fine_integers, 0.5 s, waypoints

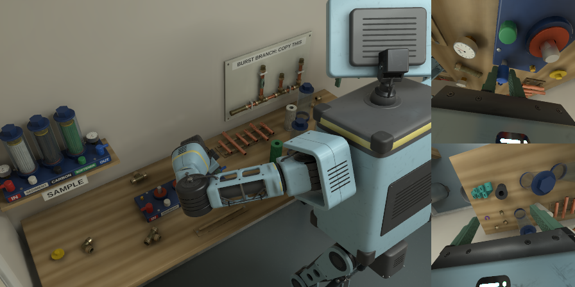R 401 -331 273, 0 1 -100, 0 100 1, 110. L 424 303 66, 0 -48 -88, 100 -1 1, 24. Base. Camera -504 877 1190, 64 -39 -67, -54 -84 -2
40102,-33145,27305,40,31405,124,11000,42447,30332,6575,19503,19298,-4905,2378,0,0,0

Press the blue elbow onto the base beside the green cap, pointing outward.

40188,-33123,27250,40,31417,121,11000,42378,30261,5074,19557,19337,-4921,49,0,-12,-2
